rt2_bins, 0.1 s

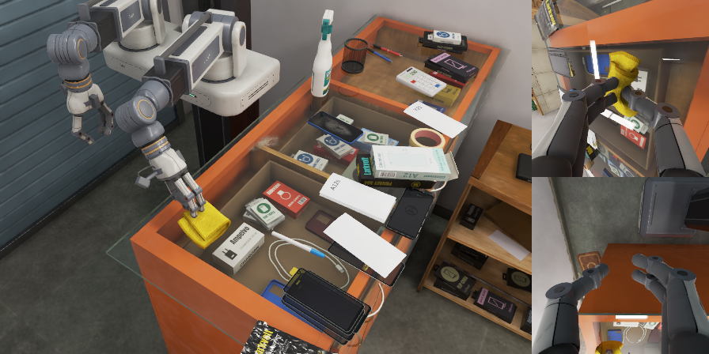R 487 115 100, 0 0 -100, -100 -7 0, 30, tips 0 -24 145, 12 23 146, -12 23 146. L 522 470 69, 7 61 -79, -8 -79 -61, 2, tips 0 9 146, 12 -10 148, -12 -10 148. Camera 986 972 825, -60 -39 -70, -56 83 1

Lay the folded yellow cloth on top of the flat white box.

0 128 128 128 128 128 128 195 128 128 128 128 128 128 128 128 128 129 130 137 128 128 128 255 128 128 128 128 128 128 128 128 128
